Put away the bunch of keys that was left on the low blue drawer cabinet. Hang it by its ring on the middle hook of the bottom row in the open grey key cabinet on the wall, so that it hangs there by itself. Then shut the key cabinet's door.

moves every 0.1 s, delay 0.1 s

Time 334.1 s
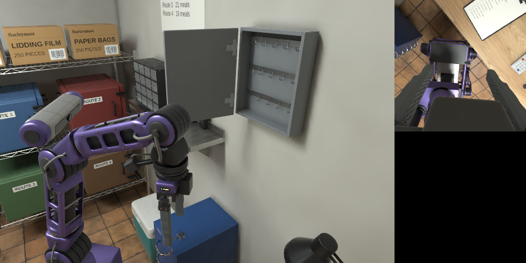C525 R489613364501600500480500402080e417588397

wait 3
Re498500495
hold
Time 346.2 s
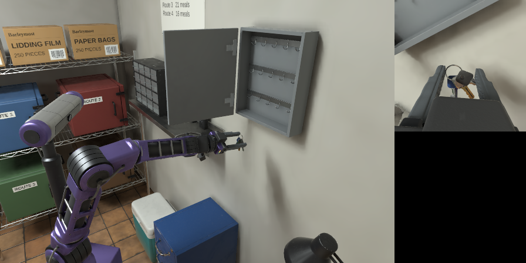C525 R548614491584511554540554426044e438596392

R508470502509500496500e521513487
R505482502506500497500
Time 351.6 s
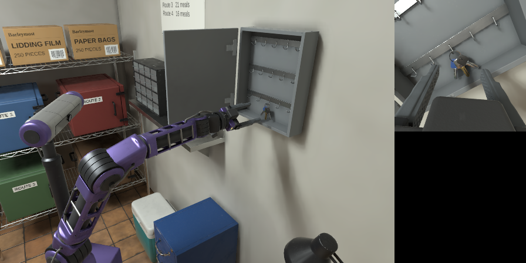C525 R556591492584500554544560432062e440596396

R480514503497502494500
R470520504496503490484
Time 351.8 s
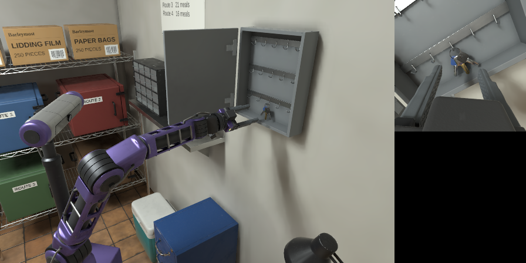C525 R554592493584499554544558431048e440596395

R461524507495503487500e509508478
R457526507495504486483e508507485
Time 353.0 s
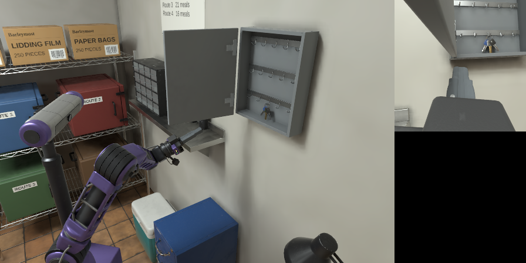C525 R502616510585456529538512408000e446601418

R470485518497513490500e480500541
R475477512497511492500e473494527
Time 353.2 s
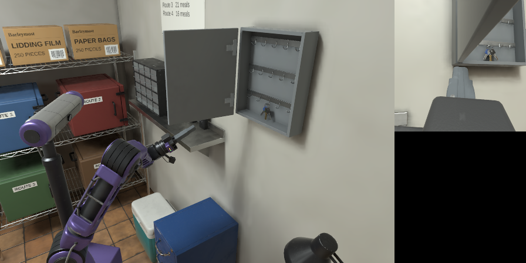C525 R495615515584450522529507405000e442601428

R482469504497509495500e468487511
R487468501497507498500e471487501
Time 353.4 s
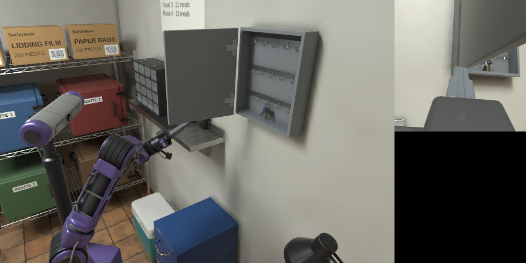C525 R490609517582446517522503402000e436599431

R492474499498504500500
R496485499498502500500
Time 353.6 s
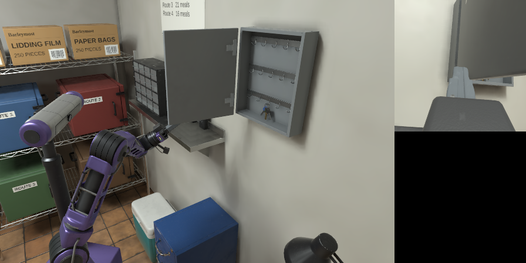C525 R488604517582445514518501402000e433597431

R498493499499501500500
R499498500
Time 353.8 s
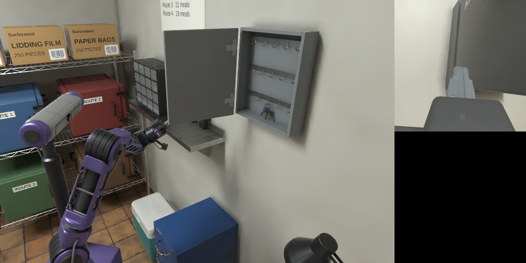C525 R487600517583445514516500401000e430596430

hold
hold
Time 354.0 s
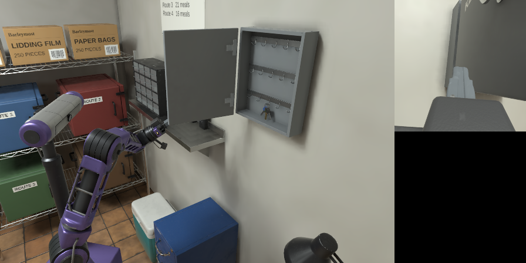C525 R487600517583446513516500401000e430596429

hold
Re510503499
Re520507497
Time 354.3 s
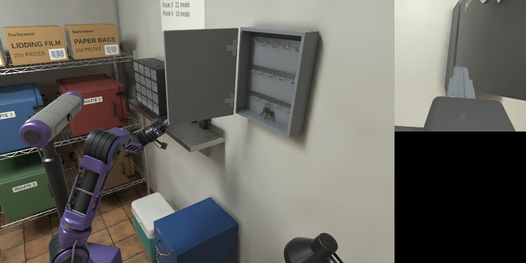C525 R487600517583445514516500401000e432596429

R501500500e525510496
R500500501e525512497
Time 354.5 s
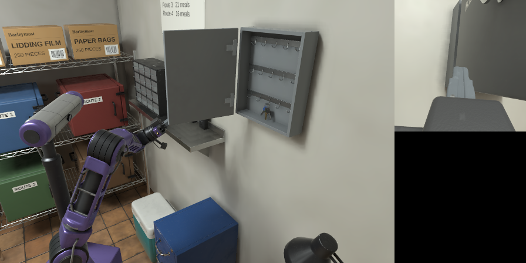C525 R487600517583446513516500401000e434597429

Re526513497
R500500500e527515497
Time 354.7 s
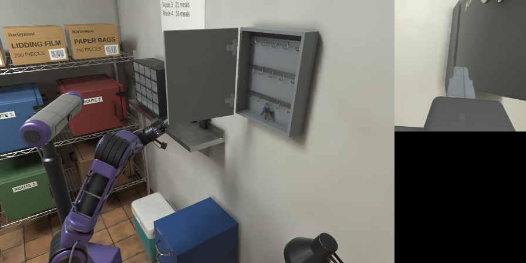C525 R487600517583446513516500401000e442601428

R499500500e528517498
R500500499e522515498
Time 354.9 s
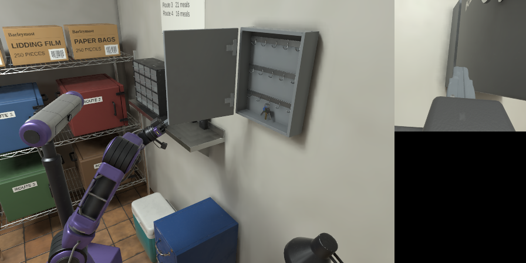C525 R487600517583446513516500401000e448605427

R502500495e509505495
R504500490e495493490
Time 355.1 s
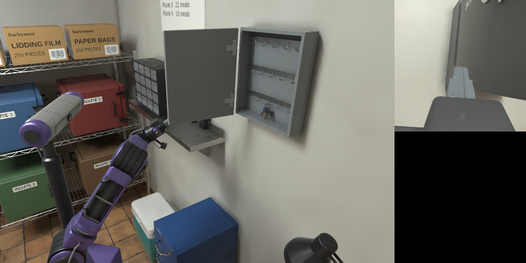C525 R487600517583446513516500401000e451606426

R508500482500500501500e486485483
R513500475500499502500e479480475
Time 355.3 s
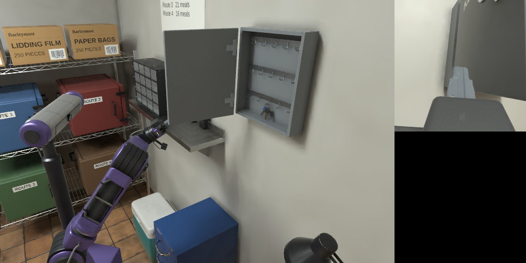C525 R488600515583446513516500401000e450605425

R516499467499499504500e468474468
R520499463499499506500e460473466
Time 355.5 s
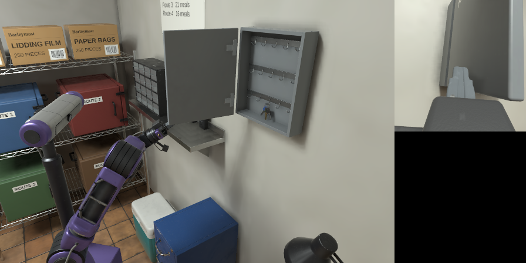C525 R490600510583447514517500401000e445601420

R523500464499499507500e458477468
R525500466499498508500e455481472
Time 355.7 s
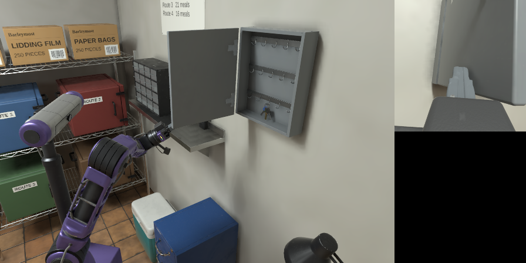C525 R496599500586451516518500402000e433593409

R524500470499498507500e456485480
R523500475499499507500e458488489
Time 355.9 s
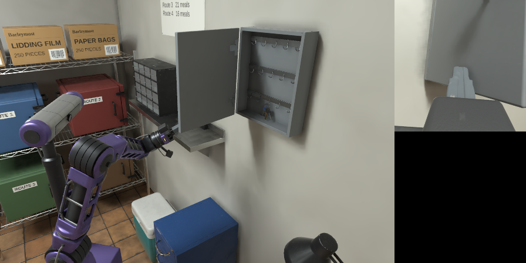C525 R501599493588456518520500402000e423589404

R524502479499499507500
R529501479498498507500
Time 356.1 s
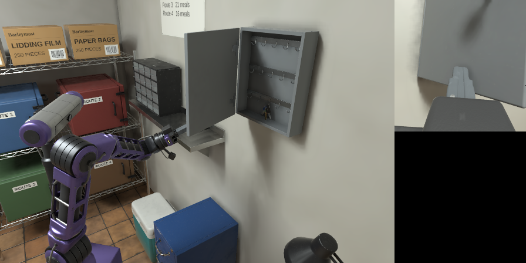C525 R505599489589459519521500402000e419588403

R538500476498498509500
R544499476498498509500
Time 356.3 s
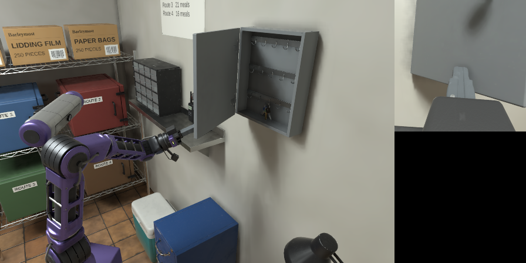C525 R512600484591466521523499403000e420589395

R546499481498497509500e518508476
R548500487498497509500
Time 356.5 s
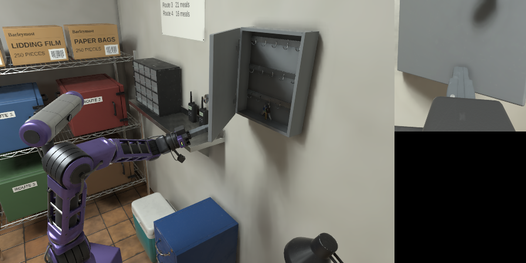C525 R520599480593471522523500403000e422590392

R549500491498498509500
R549500497497497509500
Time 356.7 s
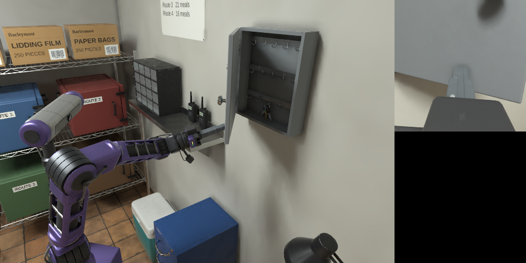C525 R533599476594479525526500403000e428592388

R547500502497497508500
R543500505498498507500
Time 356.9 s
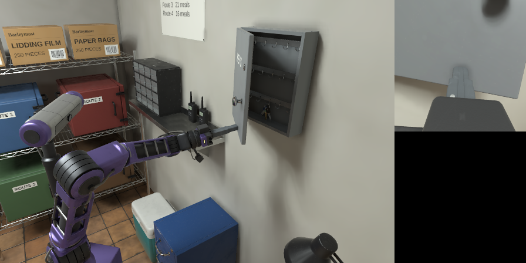C525 R541599476595484527528500404000e431593388

R540500508498498506500
R533500509499498503500
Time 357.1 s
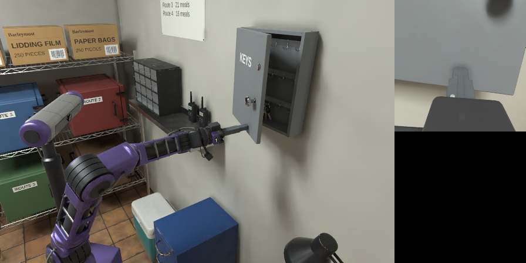C525 R552599477595491529529500404000e440597389

R527501510499498501500
R521501510
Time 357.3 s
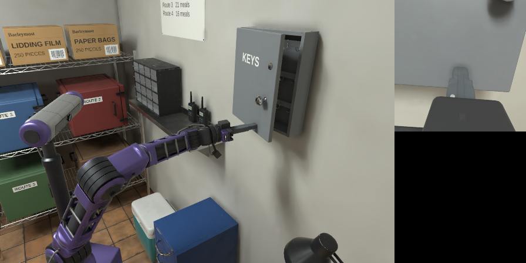C525 R559599479595493531531500405000e446600391

R517500509500499500500
R514500507
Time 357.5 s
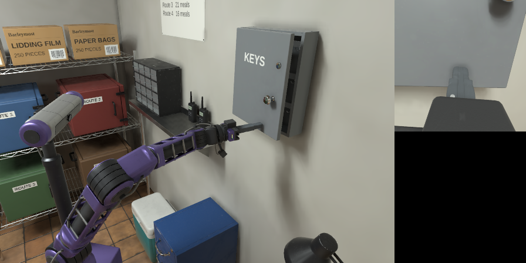C525 R562599480595493531531500405000e448601391

R511500506500499500500
R507500505
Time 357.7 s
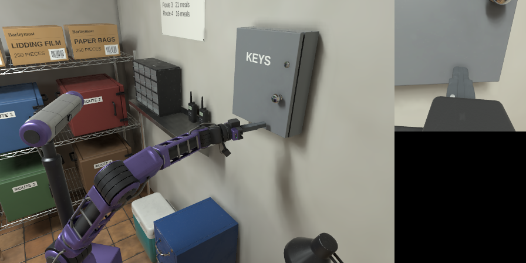C525 R566599482595493532532500405000e452604393

R505500503
hold
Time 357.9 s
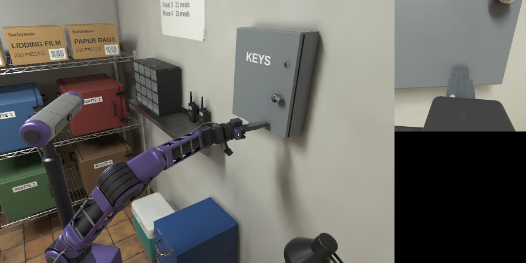C525 R568599483594493532532500405000e453604394

R501500500
hold
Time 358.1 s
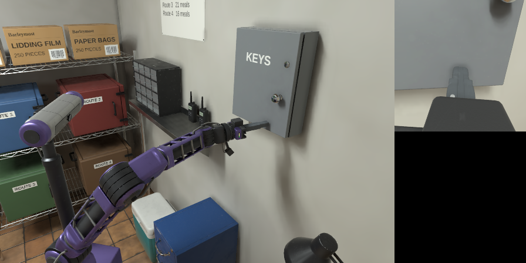C525 R568599483594493532533500405000e453604394

hold
R498501498500500500510
R494503496500500500527
R487505492
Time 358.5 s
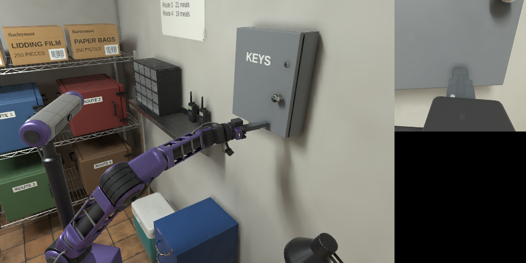C525 R567599483594493532533500405005e452604393

R482508488500500500540
R477509484500500500527
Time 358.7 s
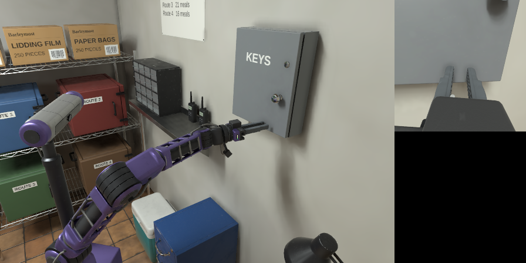C525 R565600481594493533533500405026e450603392

R475511483500500500533
R475510484500500500500
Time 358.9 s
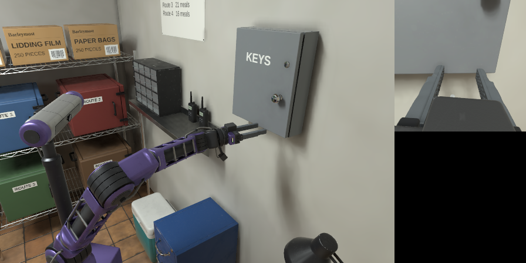C525 R560602478594493533533500405053e446601388

R479509486500500500513
R486507490
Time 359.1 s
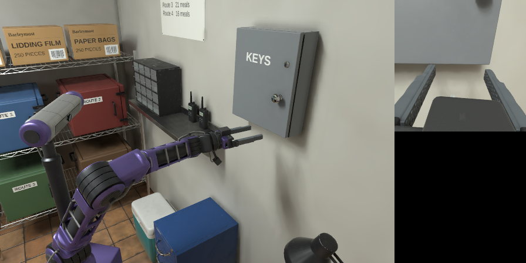C525 R554605474594493533533500406079e439598384

R492504494
R496502497
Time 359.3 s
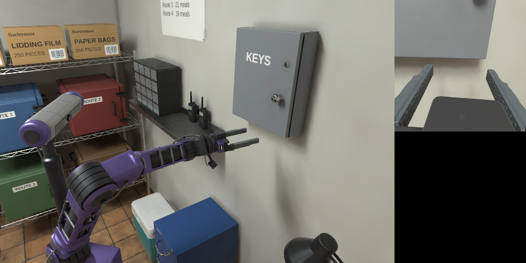C525 R551606472594493533533500406080e438597383

hold
hold
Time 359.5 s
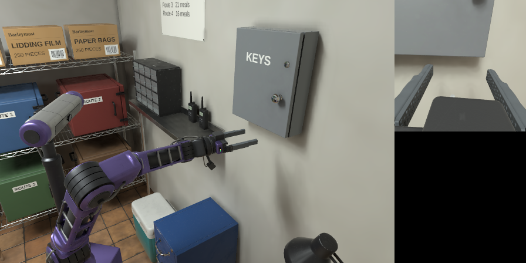C525 R550607472594493533533500406080e437597382

hold
hold
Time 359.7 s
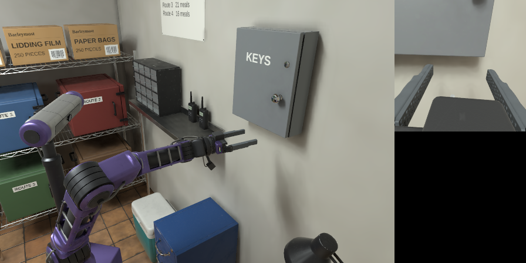C525 R550607472594493533533500406080e437597382

hold
hold
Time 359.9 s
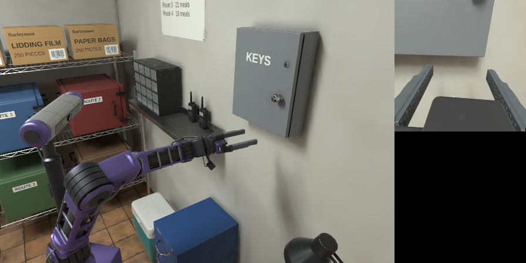C525 R550607472594493533533500406080e437597382

hold
hold
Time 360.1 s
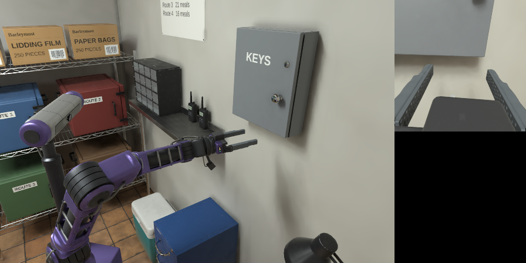C525 R550607472594493533533500406080e437597382

hold
hold
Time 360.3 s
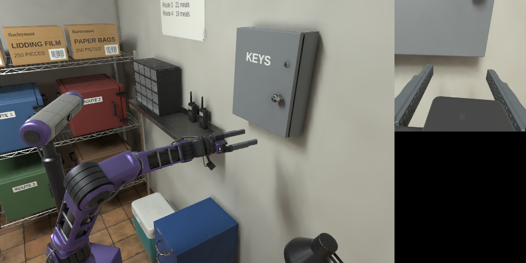C525 R550607472594493533533500406080e437597382

done
